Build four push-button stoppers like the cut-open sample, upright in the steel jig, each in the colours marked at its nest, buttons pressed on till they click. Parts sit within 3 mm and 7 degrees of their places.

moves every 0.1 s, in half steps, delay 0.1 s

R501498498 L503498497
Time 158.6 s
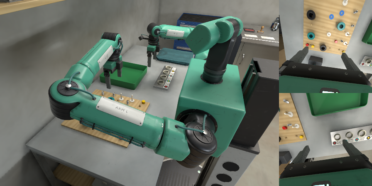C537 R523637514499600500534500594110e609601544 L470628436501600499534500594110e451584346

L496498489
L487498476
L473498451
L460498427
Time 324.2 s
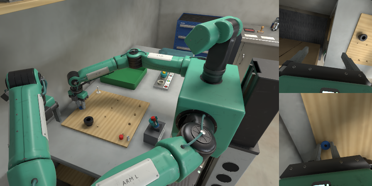C537 R410688454501600500593500463029e496617487 L420628351500600500535500594110e464599273

R512432520
R521424544
R533446572
R545474595
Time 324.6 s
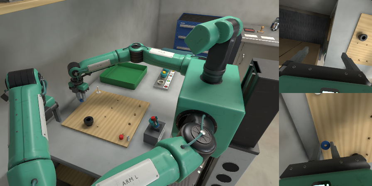C537 R415675465500600500593500463029e501609496 L420628351500600500535500594110e464599273

R550494608
R549498609e554494572
R549502606e549496562
R547502600
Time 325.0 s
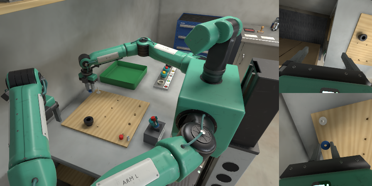C537 R423675485500600500593500463029e513607512 L420628351500600500535500594110e464599273

R536500575
R524500549
R512498523
hold
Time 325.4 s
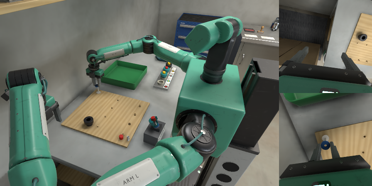C537 R429675496500600500593500463029e519608519 L420628351500600500535500594110e464599273

hold
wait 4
R501500498
hold
hold
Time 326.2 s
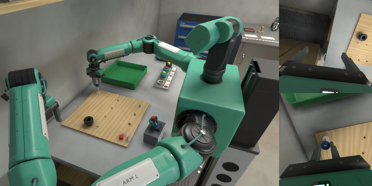C537 R428675496500600500593500463029e519608519 L420628351500600500535500594110e464599273

R503498500
hold
R504500498
R504502498
R503506497
R501506498
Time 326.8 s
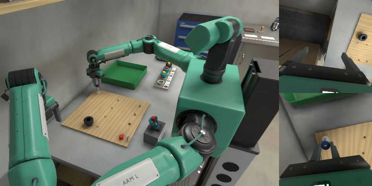C537 R429676496500600500593500463029e519608519 L420628351500600500535500594110e464599273

R503506500
R503506500
R503506500
R503504500
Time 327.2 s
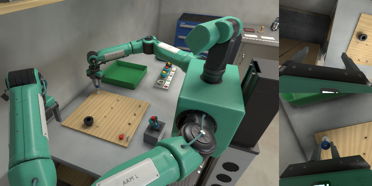C537 R429677496500600500593500463030e518609519 L420628351500600500535500594110e464599273

R503506500
hold
hold
R503506503
hold
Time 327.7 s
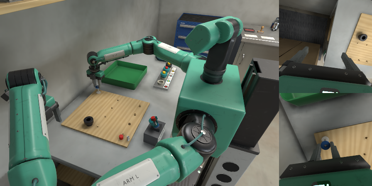C537 R429678496501600500593500463030e518609519 L420628351500600500535500594110e464599273

hold
R502498501
hold
hold
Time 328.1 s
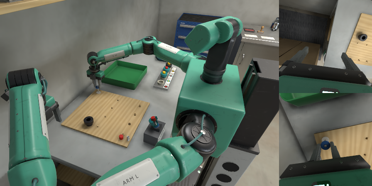C537 R429679496500600500593500463030e518609519 L420628351500600500535500594110e464599273

hold
hold
hold
R503514500
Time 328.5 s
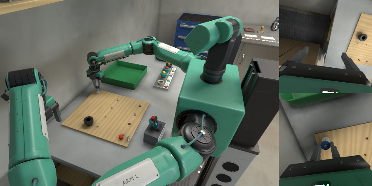C537 R429679496500600500593500463031e518609519 L420628351500600500535500594110e464599273

R503530500
R503542500
R503538500
R503528500
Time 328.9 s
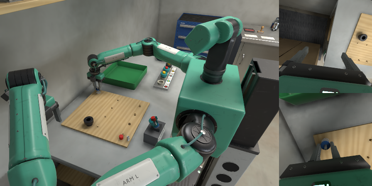C537 R429685496501600500593499463031e518613518 L420628351500600500535500594110e464599273

R503516500
hold
hold
R502498501
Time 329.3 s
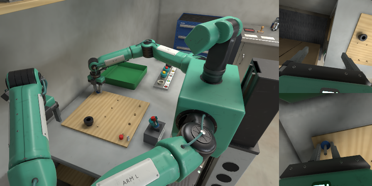C537 R429689496500600500593500463031e518614518 L420628351500600500535500594110e464599273

hold
R503498500499500502510
R503498500500500500508
R502498501500500500500
hold
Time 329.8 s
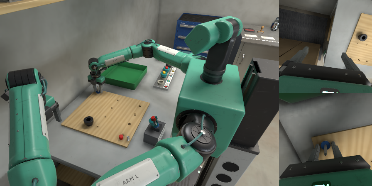C537 R429689496500600500593500463039e518614518 L420628351500600500535500594110e464599273

R503496500
R503484500
R503472500
R503476500
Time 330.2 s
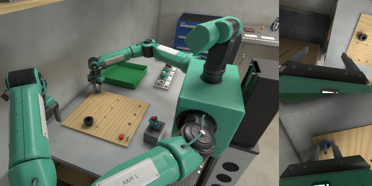C537 R429685496500600500593500463039e518613519 L420628351500600500535500594110e464599273

hold
hold
hold
R502498501500500500461
hold
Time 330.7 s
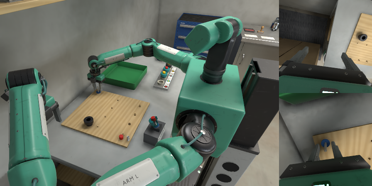C537 R429685496500600500593500463037e518613519 L420628351500600500535500594110e464599273

hold
hold
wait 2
R503488500
R503468500
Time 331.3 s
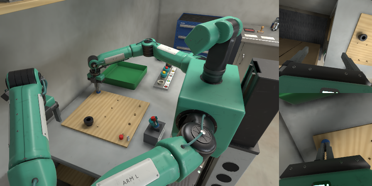C537 R429685496500600500593500463006e518612519 L420628351500600500535500594110e464599273

R513444503
R532422509
R560426516e549458538
R587450524
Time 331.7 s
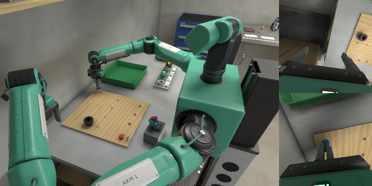C537 R433672497500600500593500463006e525605524 L420628351500600500535500594110e464599273

R605478528
R613490530
R615494531
R613494530
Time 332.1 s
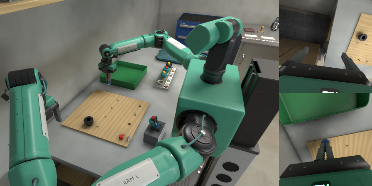C537 R454667503499600500593501463006e545603537 L420628351500600500535500594110e464599273

R615496528
R616496530e602500534
R616498530
R615498528
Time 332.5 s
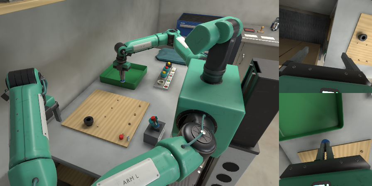C537 R478667509499600500593501463006e568603544 L420628351500600500535500594110e464599273

R613500530
R615500531
R616502530
R615502528
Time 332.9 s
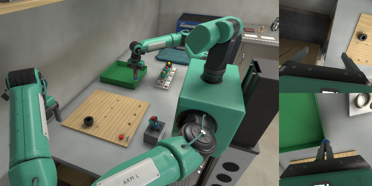C537 R501667516500600500593501463006e593608547 L420628351500600500535500594110e463599273

R613504527
R612506529498500499500
R612506529
R610506527
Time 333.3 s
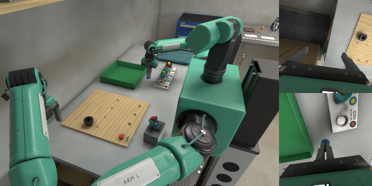C537 R524668522499600500593500463006e619614542 L420628351500600500535500594110e463599273

R596504523e596532458
R567502517e568528469
R536502510e533512483
R516500503
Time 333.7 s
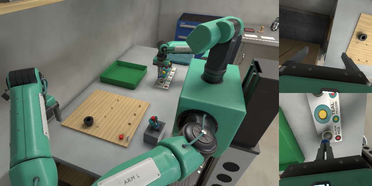C537 R542669527500600500593500463006e635619535 L420628351500600500535500594110e463599273

hold
R501498498
hold
R501508498
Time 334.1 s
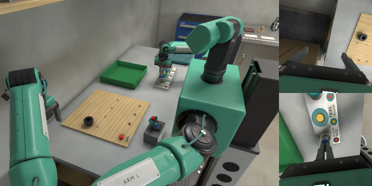C537 R543669527500600500593500463006e636619534 L420628351500600500535500594110e463599273

R501524498
R501538498
R503544500
R503540500
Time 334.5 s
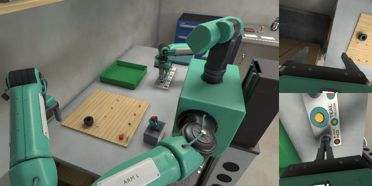C537 R543676527500600500593500463006e636618535 L420628351500600500535500594110e463599273

R503532497
R501522498
R501514498
R501508498
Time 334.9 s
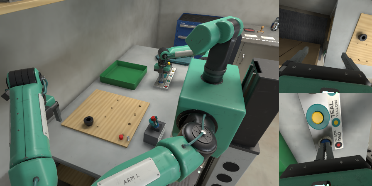C537 R543682527500600500593500463006e635618535 L420628351500600500535500594110e463599273

hold
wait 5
R500498497
hold
hold
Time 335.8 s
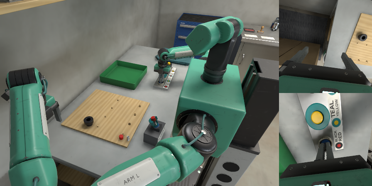C537 R543683527500600500593500463006e635617535 L420628351500600500535500594110e463599273

R501498498499500502540
R501498498499500502540
R501498498500500500540
R501498498500500500532
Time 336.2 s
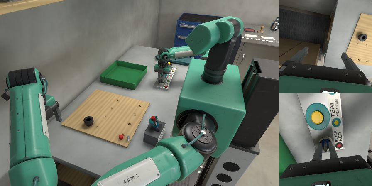C537 R543683527500600500593500463043e635617535 L420628351500600500535500594110e463599273

hold
hold
R501494498
R501478498
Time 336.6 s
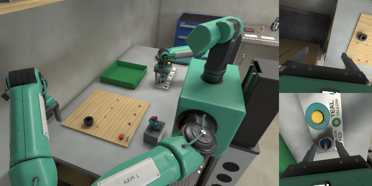C537 R543683527500600500593500463064e635617535 L420628351500600500535500594110e463599273

R498460496
R486452486
R469458469
R446474446
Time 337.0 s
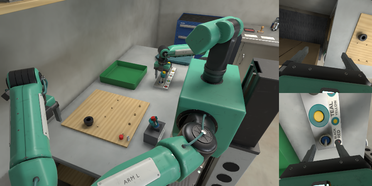C537 R540674524500600500593500463064e632617536 L420628351500600500535500594110e463599273

R429490430
R419498422
R418498420502500501500e372472534
R419498419e366468526 Le499498502
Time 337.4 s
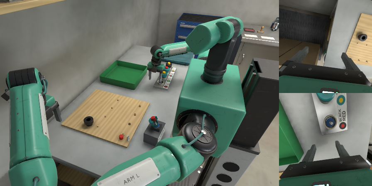C537 R525673511500600500593500463064e609612544 L420628351500600500535500594110e463599273

R418498418e362470518
R418498421e360472505
R418498421
R418498421
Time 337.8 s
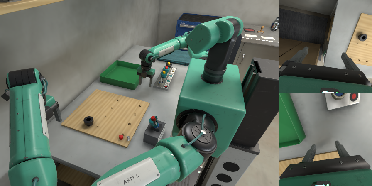C537 R508673494500600500593500463064e580606546 L420628351500600500535500594110e463599273

R419500419
R418500421
R418500421e374488460
R418498421e381486452
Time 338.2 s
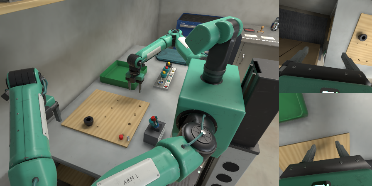C537 R490673477500600500593500463064e553603540 L420628351500600500535500594110e463599273

R418498421
R419500422
R418500421
R419500422
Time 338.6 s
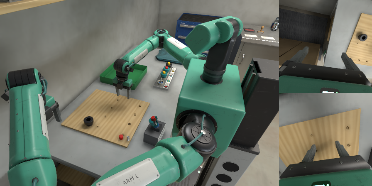C537 R473673460500600500593500463064e530602528 L420628351500600500535500594110e463599273

R417498422e408500423
R418498423
R418498423
R419500422
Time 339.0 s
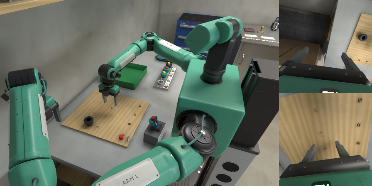C537 R455673443500600500593500463064e512603511 L420628351500600500535500594110e464599273

R418500423
R420498425
R426498430
R443498447
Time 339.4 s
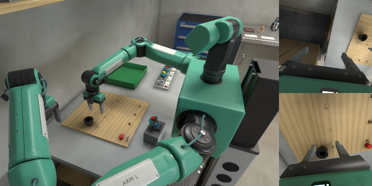C537 R436674424501600500593499463064e499605492 L420628351500600500535500594110e464599273

R463498466500500503500
R483498489
R496498499
hold
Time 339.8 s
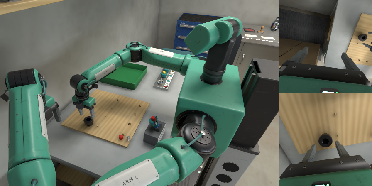C537 R430674419500600500593500462064e496606486 L420628351500600500535500594110e463599273

hold
hold
hold
R503498503
R503498505
